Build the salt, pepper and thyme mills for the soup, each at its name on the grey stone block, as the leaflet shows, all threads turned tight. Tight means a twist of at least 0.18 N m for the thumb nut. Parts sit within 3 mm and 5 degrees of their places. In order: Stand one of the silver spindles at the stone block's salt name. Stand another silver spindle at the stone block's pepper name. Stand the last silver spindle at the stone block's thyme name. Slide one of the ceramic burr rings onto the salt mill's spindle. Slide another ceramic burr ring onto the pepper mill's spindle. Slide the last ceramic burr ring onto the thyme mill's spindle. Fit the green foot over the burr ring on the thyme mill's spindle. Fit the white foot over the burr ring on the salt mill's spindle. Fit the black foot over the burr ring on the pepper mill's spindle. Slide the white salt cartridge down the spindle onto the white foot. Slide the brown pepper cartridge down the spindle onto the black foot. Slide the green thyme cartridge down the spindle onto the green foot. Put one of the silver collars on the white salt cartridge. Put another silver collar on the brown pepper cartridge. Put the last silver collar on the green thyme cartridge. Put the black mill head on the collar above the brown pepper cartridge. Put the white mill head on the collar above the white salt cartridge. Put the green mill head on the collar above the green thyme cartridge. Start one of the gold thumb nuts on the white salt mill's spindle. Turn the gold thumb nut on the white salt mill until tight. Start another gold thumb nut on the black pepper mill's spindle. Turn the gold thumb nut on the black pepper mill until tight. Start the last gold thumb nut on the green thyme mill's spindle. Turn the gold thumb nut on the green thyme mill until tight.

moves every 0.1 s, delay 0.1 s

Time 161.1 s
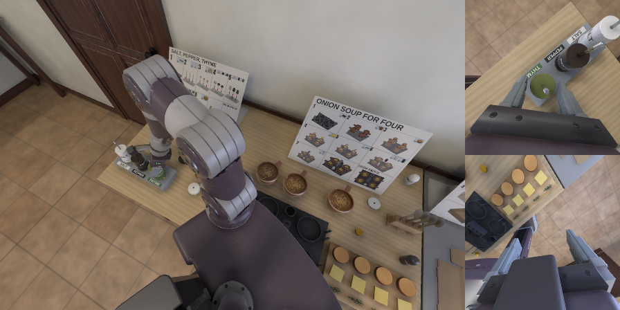C560 R612634210500600500557500418094e559533213 L425682342458590491479500598059e467567327 E555560

L516474520
L526488534500500499511
L531501541
L532507543
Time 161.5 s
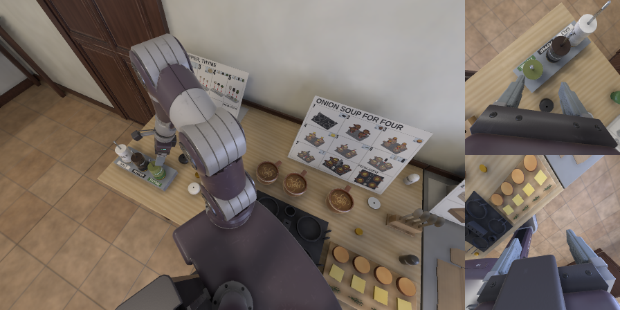C560 R612634210500600500557500418094e559533213 L432673352458591491479500598070e473559331 E555560

L533510543
L533509543
L533510542
L532512542
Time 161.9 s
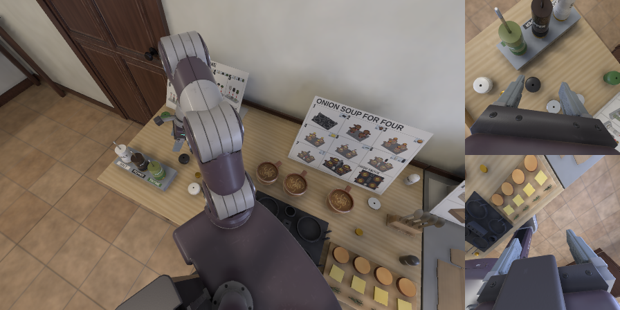C560 R612634210500600500557500418094e559533213 L445677370458590491479500598070e480564342 E555560

L530520538
L526529533
L518536523
L510538512
